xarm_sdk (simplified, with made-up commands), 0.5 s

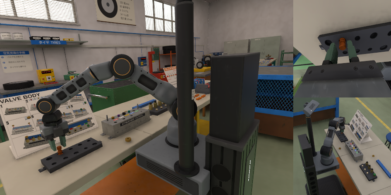R 423 423 912, 1 0 -100, 2 -100 0, 30. Base. Camera -321 617 1262, 67 -70 -24, -73 -68 -7
arm.set_servo_cartesian([422.7, 423.3, 912.1, -179.9, -0.5, 0.9])
arm.set_gripper_position(267)
base.move(0.0, 0.0, 0.0)

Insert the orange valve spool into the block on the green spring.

arm.set_servo_cartesian([423.4, 423.2, 902.8, -179.6, -0.6, 1.0])
arm.set_gripper_position(0)
